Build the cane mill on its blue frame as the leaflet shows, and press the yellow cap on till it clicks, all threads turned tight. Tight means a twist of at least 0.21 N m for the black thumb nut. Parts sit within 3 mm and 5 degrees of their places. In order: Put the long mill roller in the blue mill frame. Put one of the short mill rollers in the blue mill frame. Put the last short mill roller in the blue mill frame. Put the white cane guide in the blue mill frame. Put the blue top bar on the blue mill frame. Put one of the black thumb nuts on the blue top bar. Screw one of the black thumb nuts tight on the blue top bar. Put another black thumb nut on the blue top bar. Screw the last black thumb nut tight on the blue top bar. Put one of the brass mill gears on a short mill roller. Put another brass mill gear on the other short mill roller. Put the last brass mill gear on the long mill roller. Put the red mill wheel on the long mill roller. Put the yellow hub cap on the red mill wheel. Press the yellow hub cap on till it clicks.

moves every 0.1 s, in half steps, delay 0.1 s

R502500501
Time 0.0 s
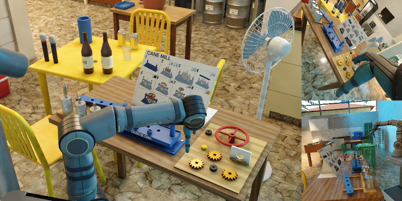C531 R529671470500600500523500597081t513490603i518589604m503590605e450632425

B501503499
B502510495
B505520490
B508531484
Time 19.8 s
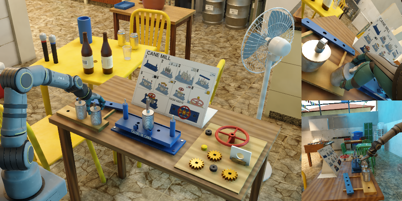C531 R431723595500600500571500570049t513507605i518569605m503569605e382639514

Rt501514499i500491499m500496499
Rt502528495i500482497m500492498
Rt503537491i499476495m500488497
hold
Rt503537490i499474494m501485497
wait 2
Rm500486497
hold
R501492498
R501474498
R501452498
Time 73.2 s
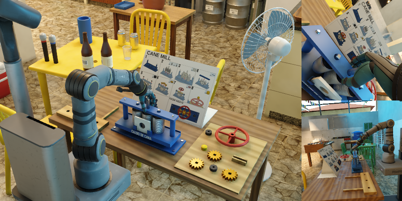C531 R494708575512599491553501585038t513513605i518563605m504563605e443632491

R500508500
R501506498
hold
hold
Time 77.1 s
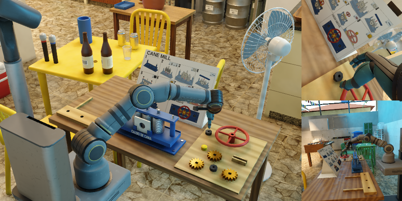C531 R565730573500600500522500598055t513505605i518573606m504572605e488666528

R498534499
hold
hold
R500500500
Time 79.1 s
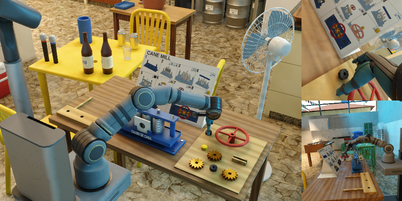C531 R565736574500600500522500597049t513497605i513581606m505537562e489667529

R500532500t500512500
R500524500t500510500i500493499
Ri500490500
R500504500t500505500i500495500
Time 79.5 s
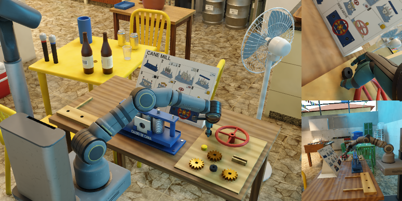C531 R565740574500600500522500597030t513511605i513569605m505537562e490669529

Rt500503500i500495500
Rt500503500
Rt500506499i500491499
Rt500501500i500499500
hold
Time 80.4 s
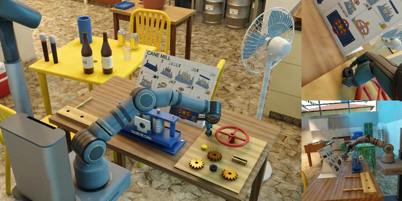C531 R565740574500600500522500597023t513515605i513564605m505537562e490669529

R500500500
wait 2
Rt500505500i500495500
hold
Rt500505500i500495500
Rt500505500i500495500
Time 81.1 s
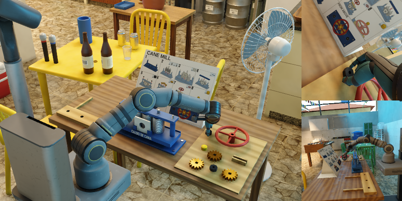C531 R565740574500600500522500597017t513519605i513560606m505537562e490669529

Rt500505500i500495500
Rt500502499i500498499
Rt500506498i500494498m500500499
Rt501510497i501490497m500500497
Rt501511497i501489497
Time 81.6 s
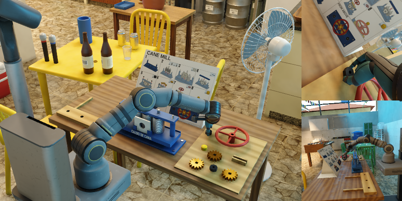C531 R565740574500600500522500597014t513520604i513558605m505537561e490669529

Ri501490498m500500497
Rm500500497
hold
Rm500500497
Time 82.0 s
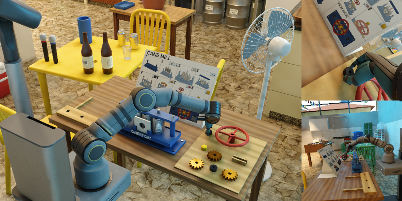C531 R565740574500600500522500597014t513521604i513559605m505537557e490669529

hold
R500496500
R495480497500496500500i502489497m500500498
R487462495500490500500
R473440488500480500500
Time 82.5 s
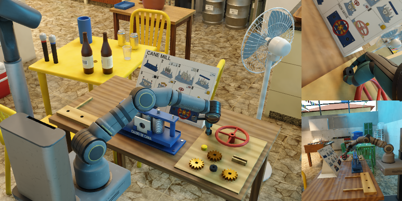C531 R564738573500600500521500598014t513521604i513558605m505537554e489667529

R457426482500470500500t500510498i501490498m500501499
R444418477502462501500
R436416475502456501500
R433418474502452501500
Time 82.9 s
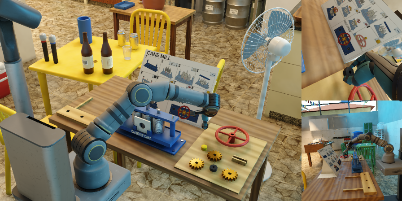C531 R556726571501600501503499600014t512521604i513558605m505538553e485659526

R432422471500450500500
R430426470500450500500
R430430470500450500500
R429434472501450503500
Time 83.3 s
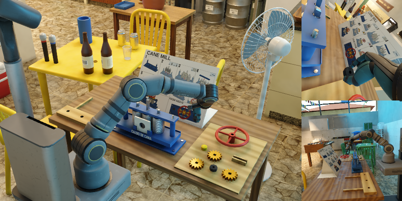C531 R546714566501600501476499597014t512521604i513558605m505538553e480652522

R431438473501450503500e470470489
R431442473499450502500
R431446473500452500500
R431452473500452500500
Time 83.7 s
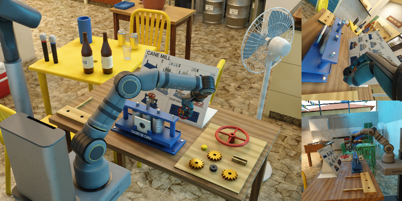C531 R534705562500600502451499587014t512521604i513558605m505538553e475647520

R434458474502454501500
R442470476502458501500
R452480479499464502500
R463496485499474502500
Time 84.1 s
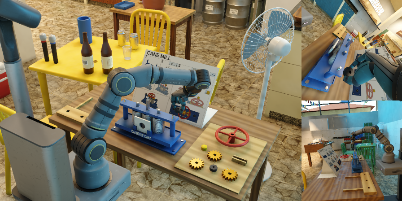C531 R525699558500600503432498574014t512521604i513558605m505538553e471643517

R475508491499482502500
R487512495500490500500
hold
R498504499500498500500
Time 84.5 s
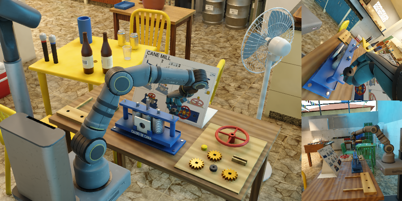C531 R522700557500600503427498568014t512521604i513558605m505538553e470642517

hold
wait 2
Rt502510498
R500502500498504499500
R500506500498508499500
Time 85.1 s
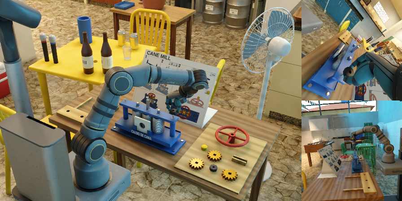C531 R521701557499600503426498568014t513521604i513558605m505538553e470642517

R500510500
R500512500
R500514500
R500514500
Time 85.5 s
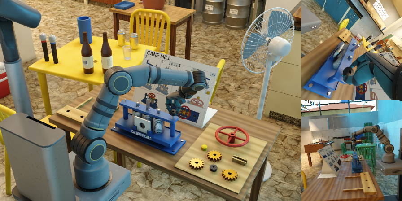C531 R521702557500600502429499570014t513521604i513558605m505538553e469642517

R500514500
R500514500
R500514500
hold
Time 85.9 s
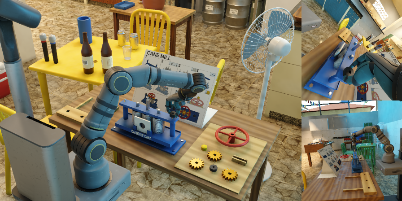C531 R521705557500600502429499570014t513521604i513558605m505538553e469642517

R500506500
hold
R500500500
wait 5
Rt500507499i501493499
Rt500502500i500498500
Rt500499500i500501500
Rt500499500i500501500
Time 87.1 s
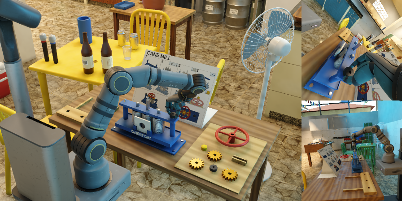C531 R521705557500600502429499570017t513519604i513560605m505538553e469642517

Rt500498500i500502500
Rt500498500i500503500
Rt500497500
Rm500500501
Rm500499505
Rm500500505
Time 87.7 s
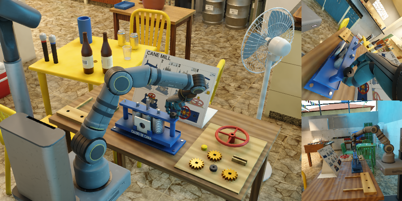C531 R521705557500600502429499570021t512516604i513562605m505537554e469642517

R493498492m500500505
R469498468497500501500m500500505
R463498451496500500500
R502498458m500500502
